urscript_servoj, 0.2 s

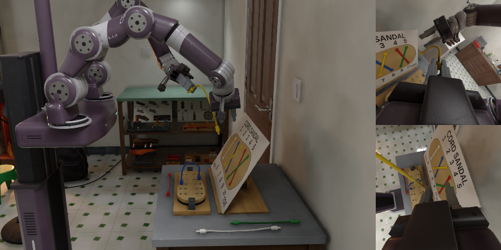R joints 4 32 26 71 -129 -55 56, 568 -84 1135, 17 62 -76, 99 -9 15, 34. L joints 4 12 18 126 -77 -62 52, 444 24 1221, 43 -83 -35, -71 -56 43, 12. Torso joints 837. Base. Camera 428 -1221 1433, 0 96 -27, 100 -1 -1
servoj([0.0720, 0.5603, 0.4456, 1.2473, -2.2493, -0.9523, 0.9757]) # right
rq_move(163) # right
servoj([0.0704, 0.2129, 0.3177, 2.1921, -1.3437, -1.0754, 0.9102]) # left
rq_move(223) # left
set_torso([0.837])
set_base([0.000, 0.000, 0.0000])

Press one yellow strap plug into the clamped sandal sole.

servoj([0.0593, 0.5857, 0.4145, 1.2237, -2.3131, -0.9725, 1.0524]) # right
servoj([0.0706, 0.2132, 0.3178, 2.1919, -1.3441, -1.0765, 0.9100]) # left
rq_move(255) # left
set_base([0.000, 0.000, 0.0002])
